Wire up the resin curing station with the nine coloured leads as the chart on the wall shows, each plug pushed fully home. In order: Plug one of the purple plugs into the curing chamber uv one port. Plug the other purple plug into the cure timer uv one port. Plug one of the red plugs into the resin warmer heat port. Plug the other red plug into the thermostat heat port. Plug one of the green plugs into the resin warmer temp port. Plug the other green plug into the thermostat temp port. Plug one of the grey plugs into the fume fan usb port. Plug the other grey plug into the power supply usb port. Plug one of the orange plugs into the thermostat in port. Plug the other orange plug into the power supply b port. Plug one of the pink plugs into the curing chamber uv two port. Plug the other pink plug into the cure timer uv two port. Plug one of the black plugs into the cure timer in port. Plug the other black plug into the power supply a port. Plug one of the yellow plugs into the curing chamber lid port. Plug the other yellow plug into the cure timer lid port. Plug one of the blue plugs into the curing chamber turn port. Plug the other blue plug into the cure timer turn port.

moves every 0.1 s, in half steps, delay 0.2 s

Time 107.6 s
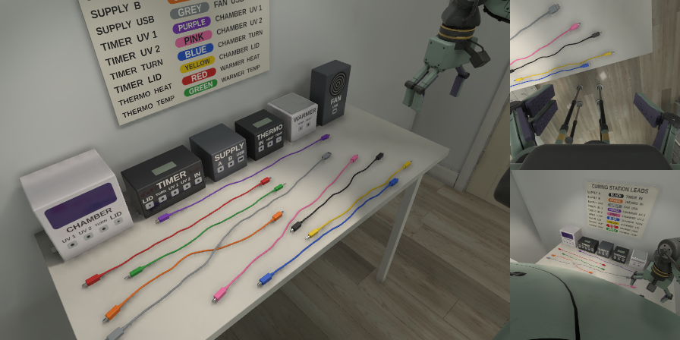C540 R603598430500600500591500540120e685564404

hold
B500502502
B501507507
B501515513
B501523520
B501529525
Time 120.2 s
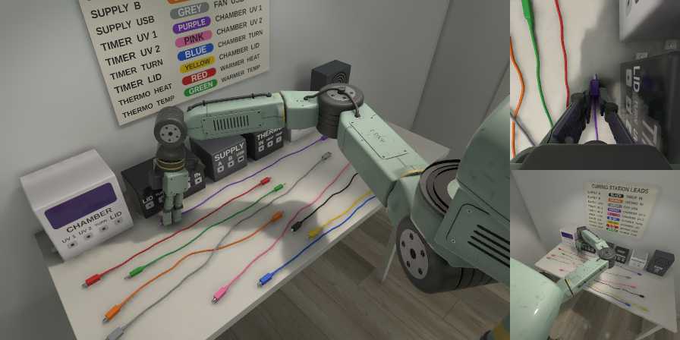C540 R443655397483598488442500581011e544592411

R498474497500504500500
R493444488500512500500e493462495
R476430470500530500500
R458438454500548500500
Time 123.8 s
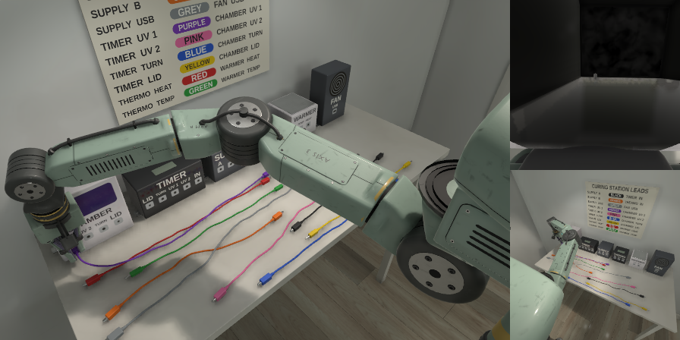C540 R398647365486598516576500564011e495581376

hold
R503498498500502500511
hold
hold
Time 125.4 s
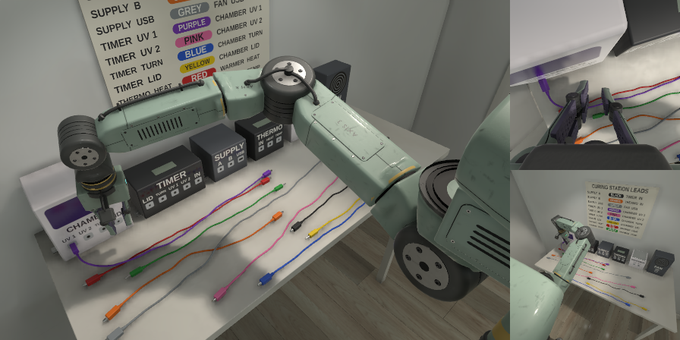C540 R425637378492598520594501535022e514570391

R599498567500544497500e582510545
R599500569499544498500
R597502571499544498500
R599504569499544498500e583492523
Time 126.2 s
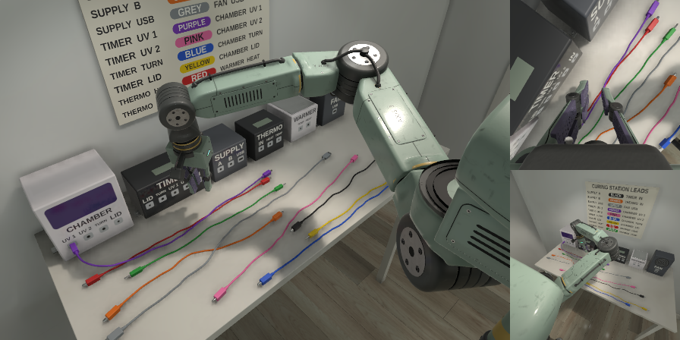C540 R464637405505598520597501475022e550570408

R596508572500544500500
R593510572502542499500
R591512573500540497500e566502496
R587512574499538498500e559500494
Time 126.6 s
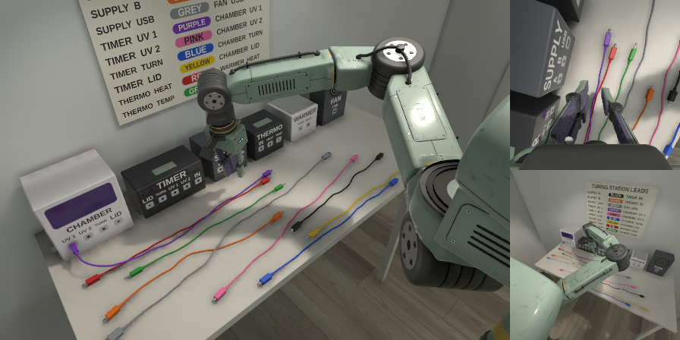C540 R487639422511598517581501441022e568569409

R578510568500528500500
R557508555500516500500
R531506532502508499500
hold
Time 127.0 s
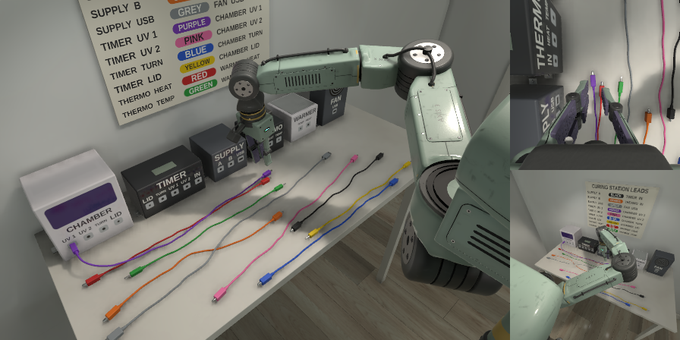C540 R504641437515598513565500424022e581570409

R500500500
R500500500
hold
hold
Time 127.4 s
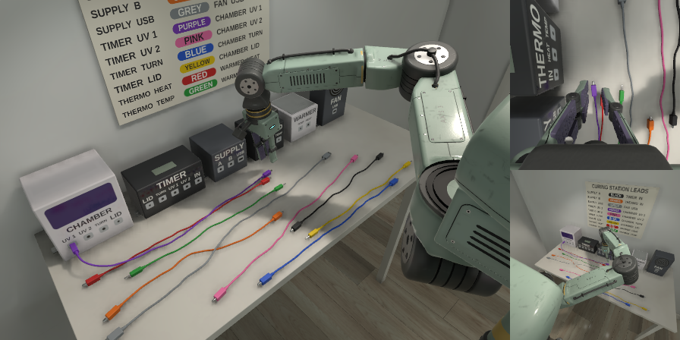C540 R507641440516598513563500422022e584571408

R496528501500490500500
R494556502500482500500e496524508
R496562501500484500500
R497548500500492500500
R492530493
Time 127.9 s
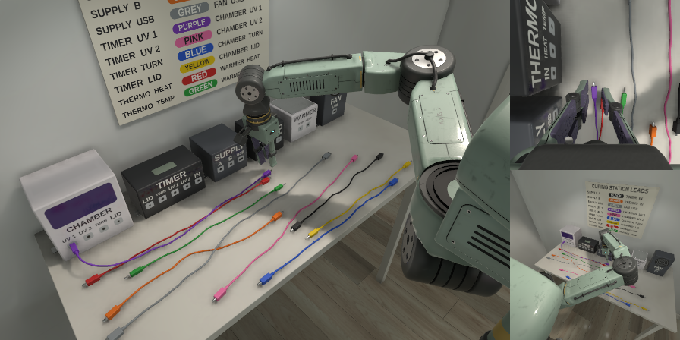C540 R506647440515598514568500427022e584574409

R487516487
R481506482
R479502481
R488502489
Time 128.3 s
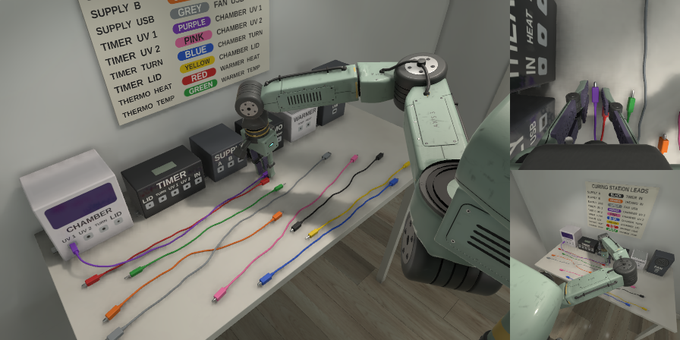C540 R505655439515598515571500429022e582577411

R500504497
hold
R504504502
hold
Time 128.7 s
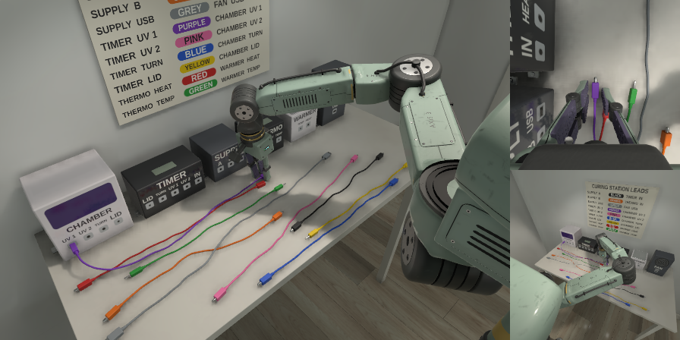C540 R502655436515598515571500429022e580578411

hold
R496500495
R493498491
R491500492
R498504497
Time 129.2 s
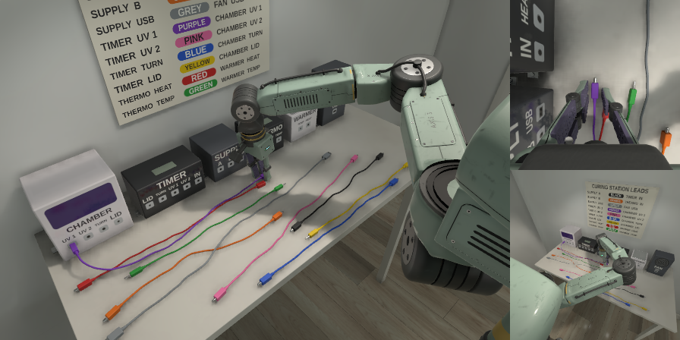C540 R502655436514598515571500429022e581578411

R500504500
Re499494498
hold
hold
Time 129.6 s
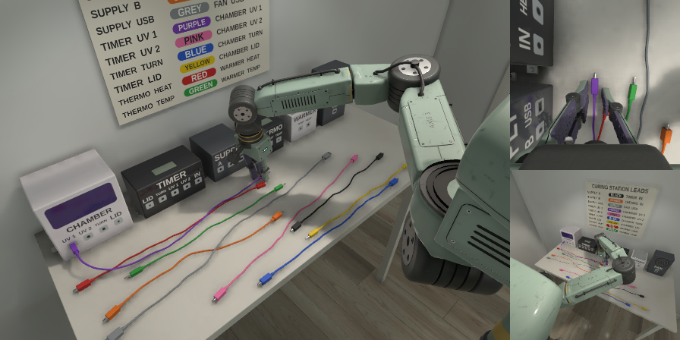C540 R501655435515598515571500429022e580578411

R501504502500500500478
hold
hold
hold
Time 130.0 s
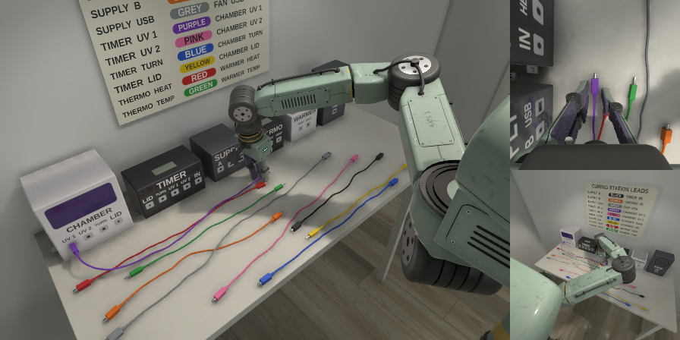C540 R501655435515598515571500429022e579577411

R502502499
hold
hold
hold
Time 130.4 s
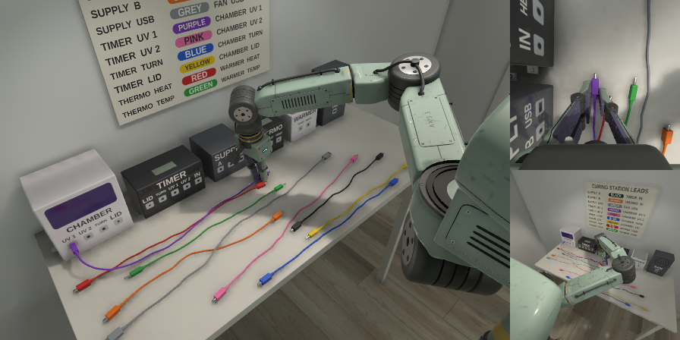C540 R501655435514598515571501429011e580577411

R500498500
R496472495499496498500
R488442489500488500500
R470432472500470500500
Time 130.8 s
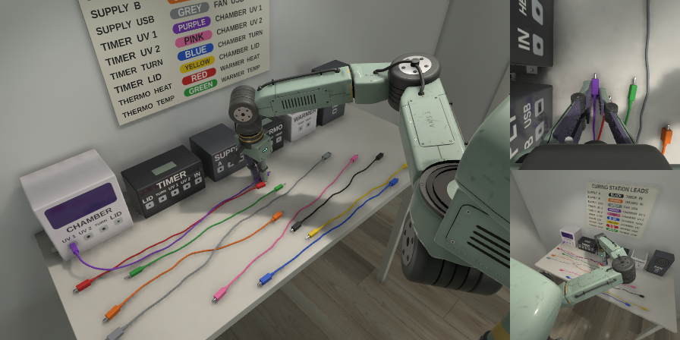C540 R501655435515598515571500429011e580577411

R449438459500452500500e478468495
R438456452499444498500e468478498
R434470450500442500500e464490500
R434484450500440500500e463498502
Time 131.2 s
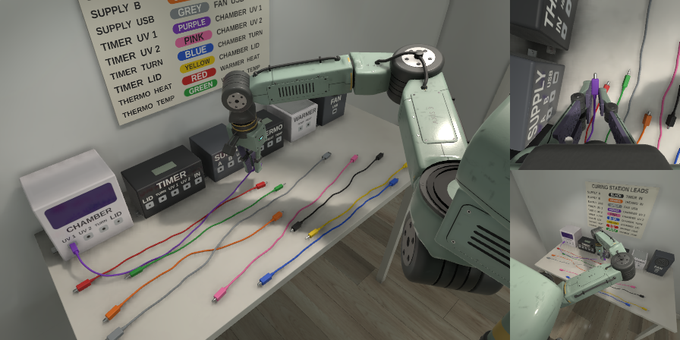C540 R495643430511598518584500446011e577572410

R433490451500440500500e461502503
R436496452498440501500e461506503
R436500452498440501500
R434504453500440500500
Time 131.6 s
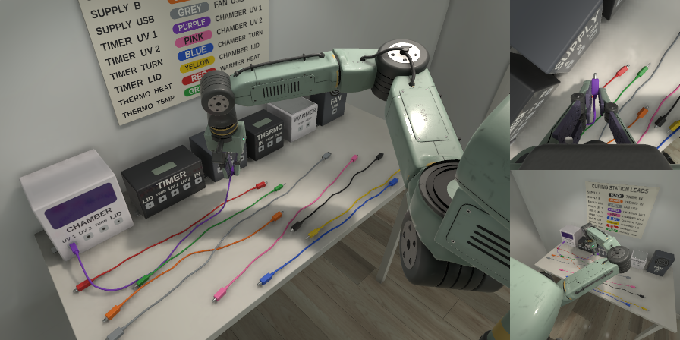C540 R481638419503598521599499487011e569570410

R435508454500442500500
R435516454500442503500e457518501
R434524456500442503500e454522501
R439534472500452500500e457528501
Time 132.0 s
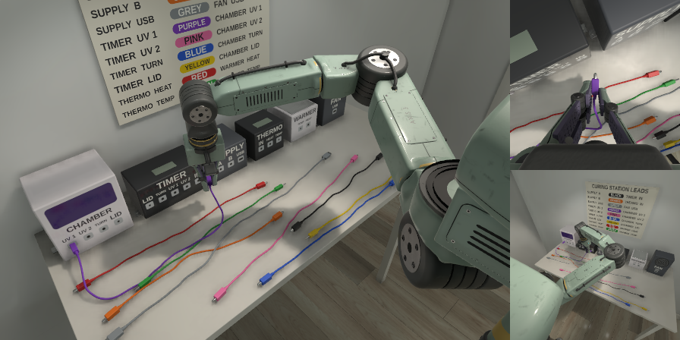C540 R467638409494598520595499531011e560573411

R452542487500466500500e463532502
R472530497501482502500e481524502
Re496508501
hold
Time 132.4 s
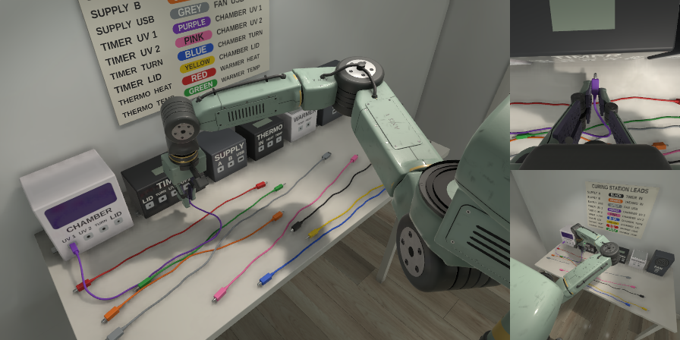C540 R454645402488598516578499562011e550579411

R501500502500500500500
R500500500
R498500501
R492500509
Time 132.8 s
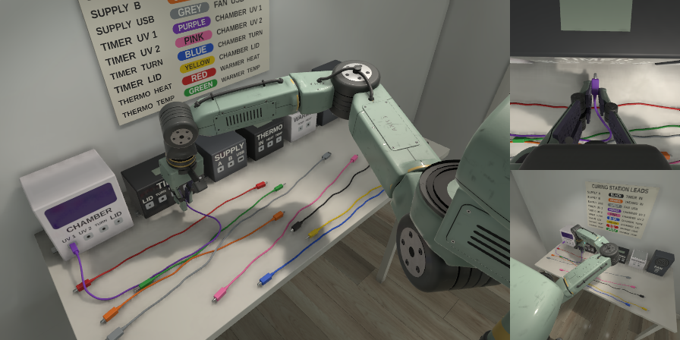C540 R453647402486598516576500564011e550580411

R483500521
R482502522
R484502518
R485502520501500502500
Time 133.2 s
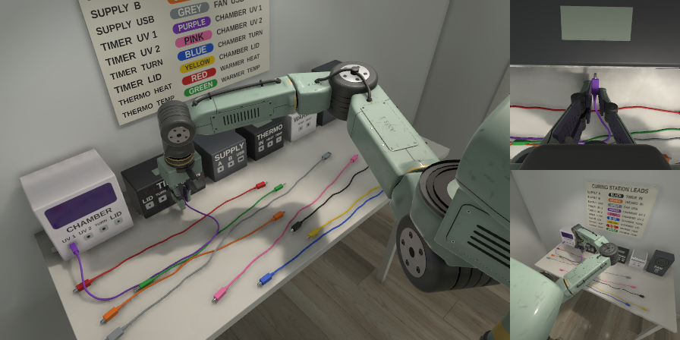C540 R451647404487598516576500565011e548581411

R483502521502500503500
R485502520e496496498
R492502512
R497502505502500503500
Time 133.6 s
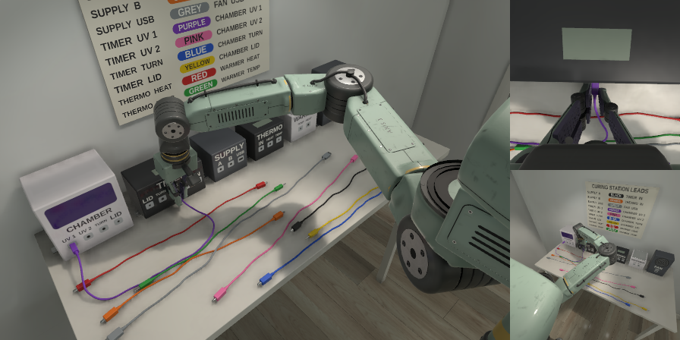C540 R449647407487598515576500565011e546582410

R502502499
R503502498501500502500
hold
R502500499
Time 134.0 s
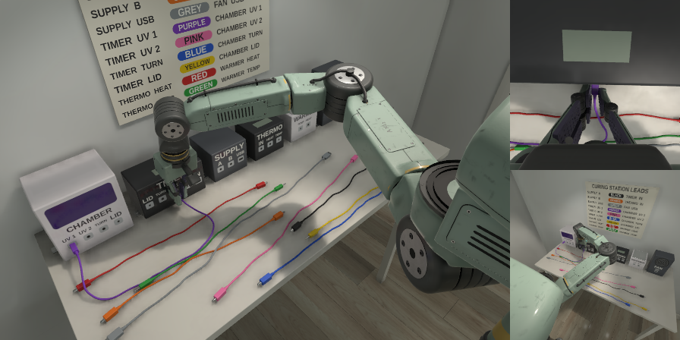C540 R449647407487598516576500565011e546581410

hold
R502500499500502500511
hold
R502500499499500498500
hold
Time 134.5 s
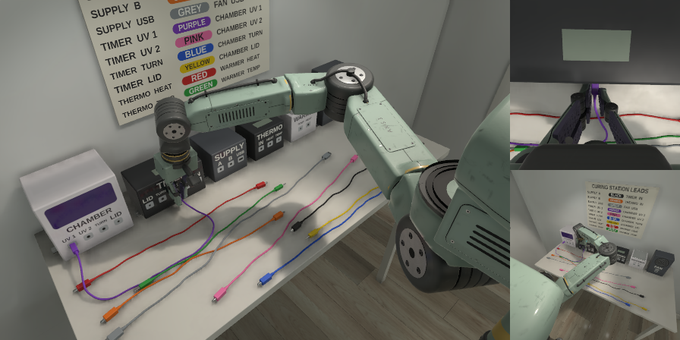C540 R449647407486598516576500565013e547581410

R500498500
R502482499
R506464498500504500500
R530458502500518500500e527470499
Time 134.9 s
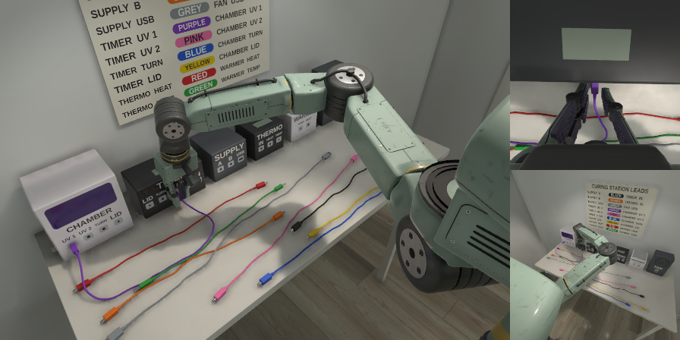C540 R449646407487598516576500565022e547581410

R559464509500536500500e547466501
R572476519500548500500e555470502
R574484528500556500500e554474500
R575492533500558500500
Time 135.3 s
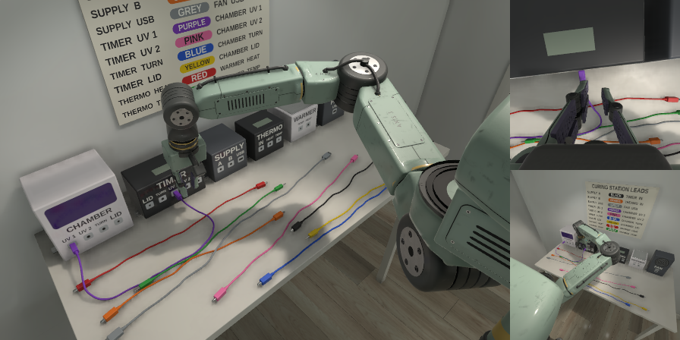C540 R458638408490598518587500550022e552576410

R572494532499558498500
R572494535499558498500
R570496536499558498500e545482495
R570498536500558500500e542478492
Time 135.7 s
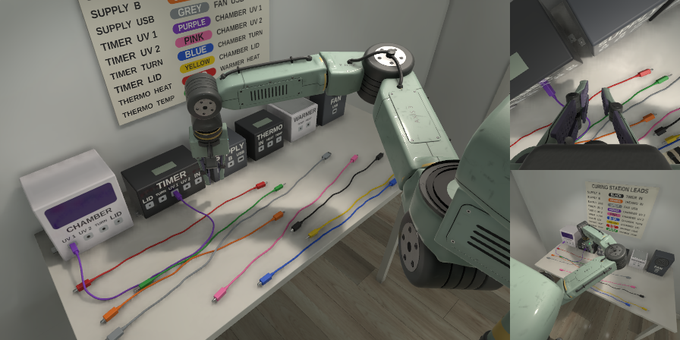C540 R473636415498598520600500509022e564572410

R569498535499558498500
R568498538499558498500
R566498537502558499500
R568500540502558499500
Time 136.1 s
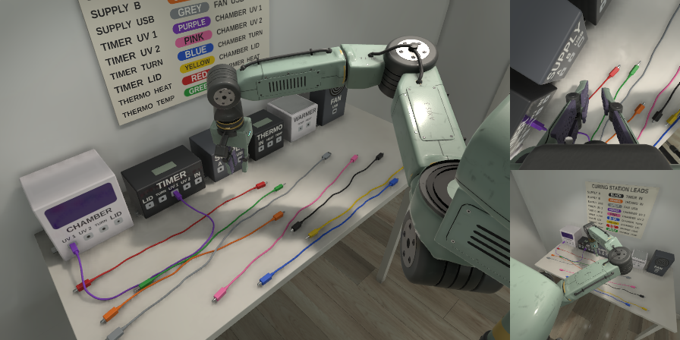C540 R488636422507598519594500467022e573568409

R568502540499556498500e537492491
R562506540499546498500e534492491
R553506537500534500500
R532502523500520500500
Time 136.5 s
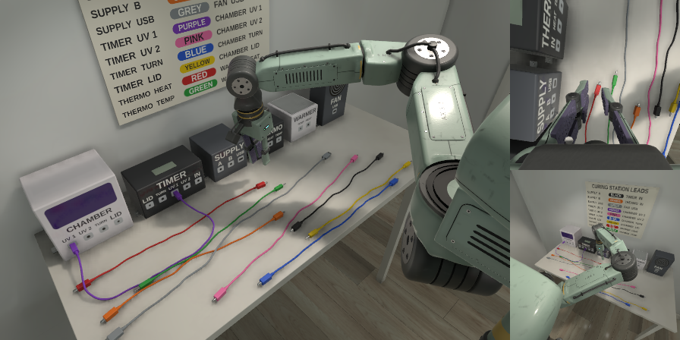C540 R503636431514598514572500431022e582567408

R513500510
hold
hold
R481522482502506499500
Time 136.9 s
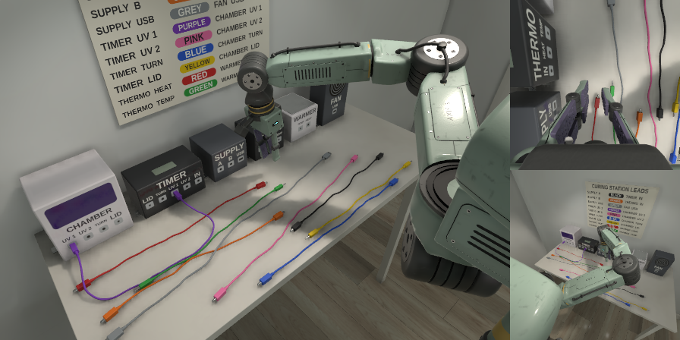C540 R508636435516598512563500423022e586567407

R463542466502512499500
R453552458500516500500
R455552459500516500500e454518513
R469552471500512500500e465518510
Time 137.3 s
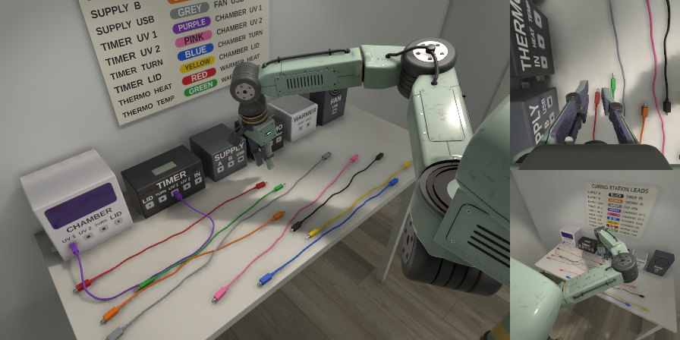C540 R503642431517598512559500419022e583569408

R481550482500508500500e476522509
R492540493e492520506
R499526498
R502514499
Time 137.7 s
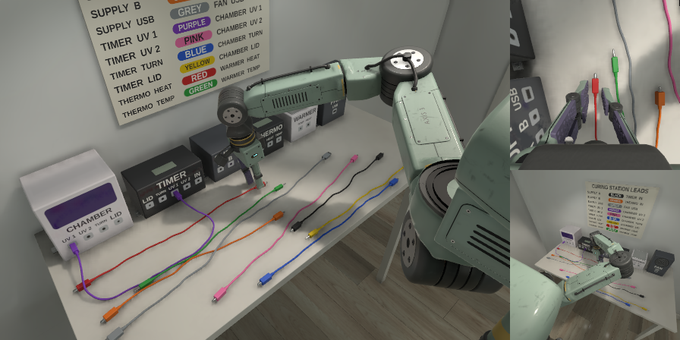C540 R497653425519598511552499414022e575574411

hold
R500506500
hold
R500506500500500500478
hold
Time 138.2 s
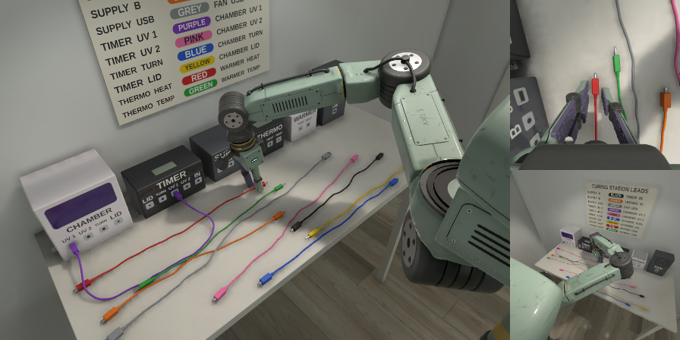C540 R498655425518598511552500414022e574575411

hold
hold
hold
hold
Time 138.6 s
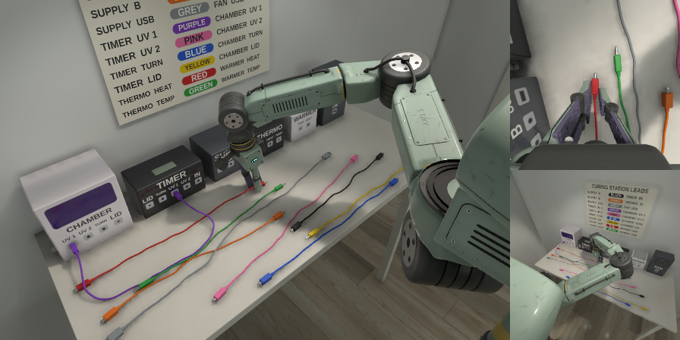C540 R497655425518598511552501414012e574576411

hold
hold
R504500499
R520478512499496498500
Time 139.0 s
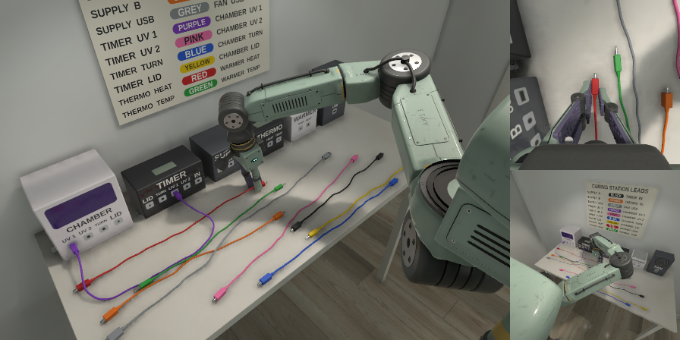C540 R497655425518598511552501414011e574576411

R539452530500492500500
R560434547498490501500e559466481
R575436555499488498500e568466476
R583452562499486498500e570476475
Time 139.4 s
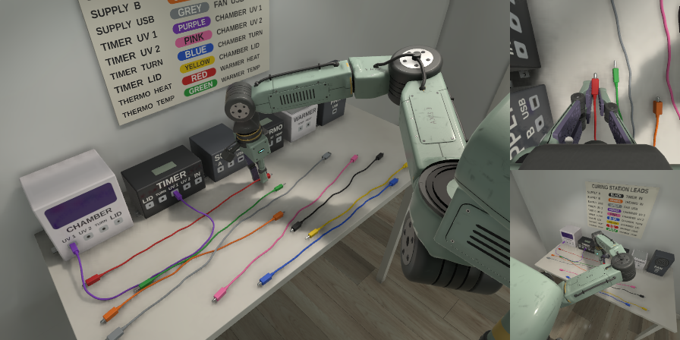C540 R503649429517598512555500416011e579573410

R588468565500486500500
R592484567500486500500
R597494571502484499500e564506477
R593500569502484499500e557506478
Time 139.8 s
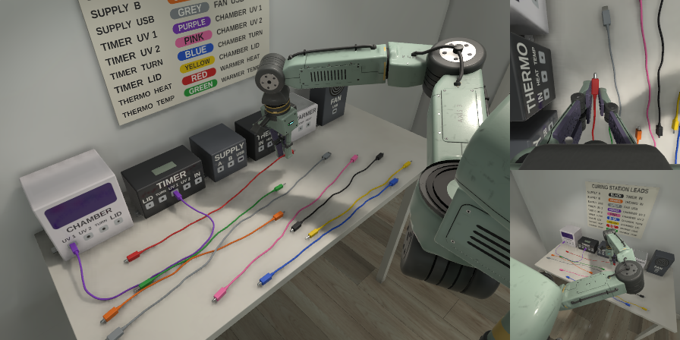C540 R521639443516598513563500422011e594568405

R593500569502484499500e554510478
R596500569502484499500e549512478
R597500571502482499500e542510479
R596500569500482500500e537516483
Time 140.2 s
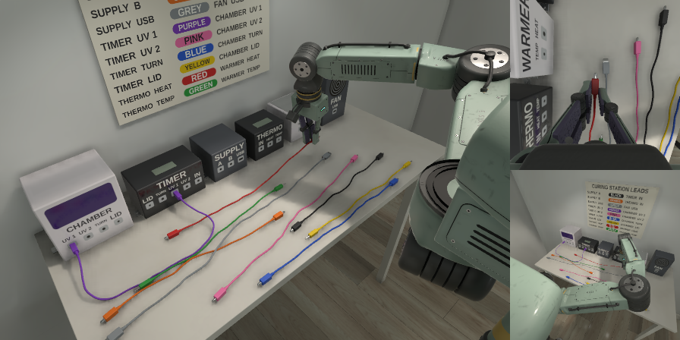C540 R541639458514598515572500431011e607570400

R592500567500484500500e530516486
R581500563502488499500e519516492
R566500557502490499500e507512499
R538496551502488499500
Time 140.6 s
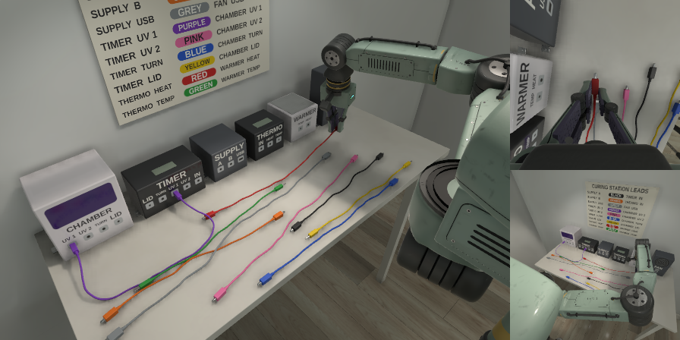C540 R562639473512598516580500440011e615574397

R509490544502482499500
R484490525502466499500
R471490508502450499500
R468494495500442500500e509502493
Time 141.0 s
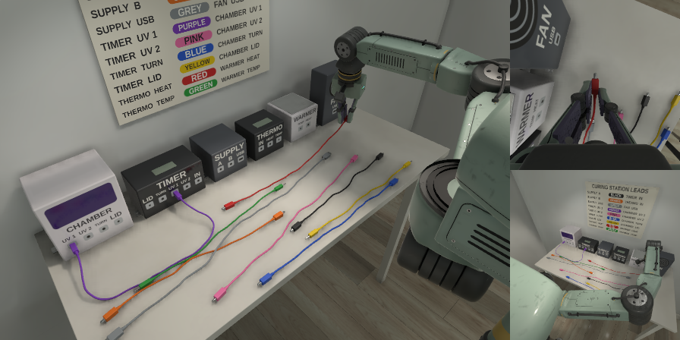C540 R568638483511598518587500450011e614576398

R470496491500438500500e511504494
R473500491500440500500e510512497
R471504492498438501500e507516499
R471508492498438501500e504518502
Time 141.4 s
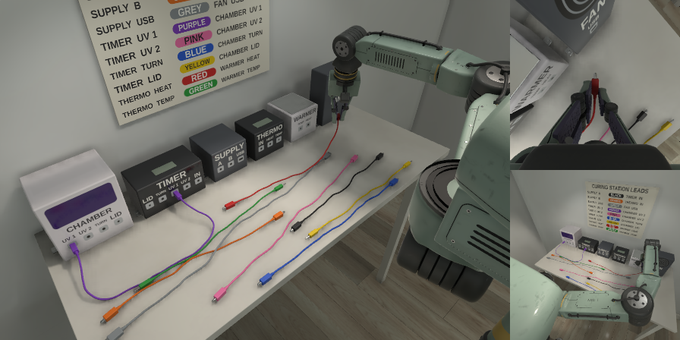C540 R562637482503598521600499491011e615577398

R471510492501440502500e504518502
R471516495501440502500e501522504
R472526497500440500500e496526508
R471540502500450500500
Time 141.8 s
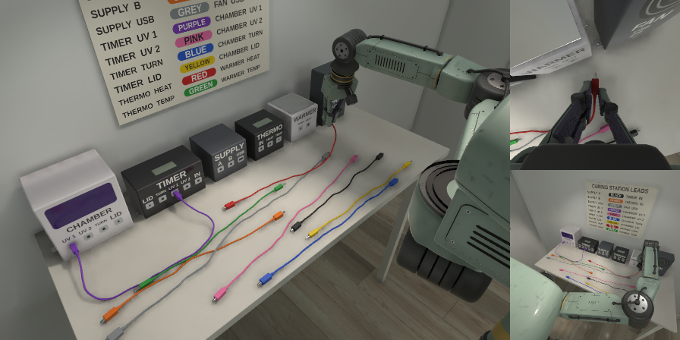C540 R555638481493598520593500536011e616581398

R473546508500464500500
R483532508500480500500
R494512502
hold
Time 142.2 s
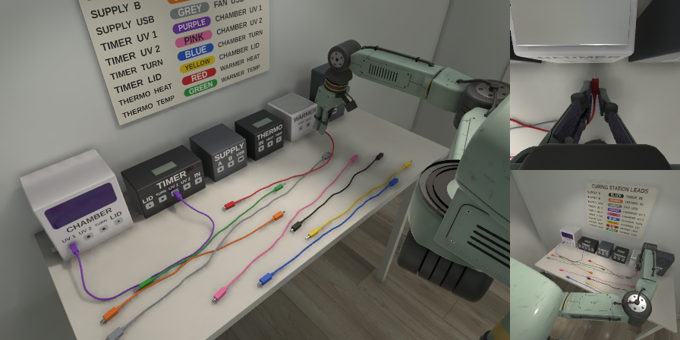C540 R550647482486598516577500564011e614587400

hold
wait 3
R501500502
hold
hold
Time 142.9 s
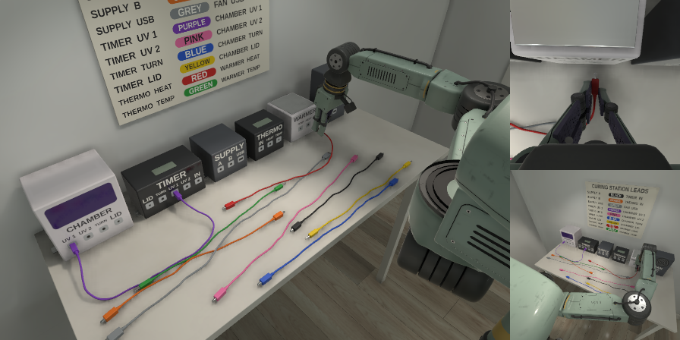C540 R550647482486598516576500565011e614589401

hold
R489500509
R481500518
R479500519
